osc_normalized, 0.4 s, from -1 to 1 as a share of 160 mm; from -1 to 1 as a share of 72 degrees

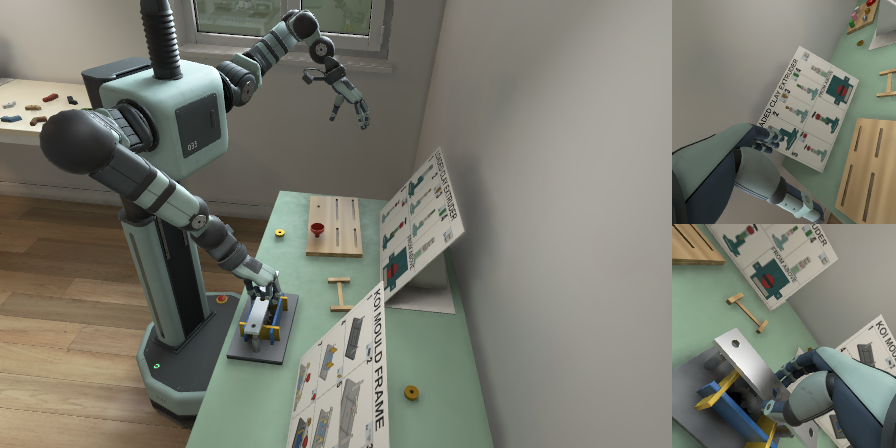R 437 -204 100, 5 -3 -100, 95 32 4, 29, tips 13 18 105, 18 59 106, 3 60 108, -9 34 56. L 400 298 330, 0 0 -100, -100 0 0, 81, tips 13 10 103, 18 -89 104, 3 -89 105, -11 -90 102. Base. Camera 826 -723 792, -32 73 -60, 90 43 6

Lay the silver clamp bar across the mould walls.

[0.008, -0.001, -0.038, -0.001, -0.003, 0.000, 0.67, 0.000, 0.000, 0.000, 0.000, 0.000, 0.000, 0.000, 0.000, 0.000, 0.000, 0.000, 0.000, 0.000, 0.000, 0.000, 0.000, 0.000, 0.000, -1.00, 0.000, 0.000, 0.000, 0.000, 0.000, 0.000, 0.000, 0.000, 0.000, 0.000, 0.000, 0.000, 0.000, 0.000, 0.000]
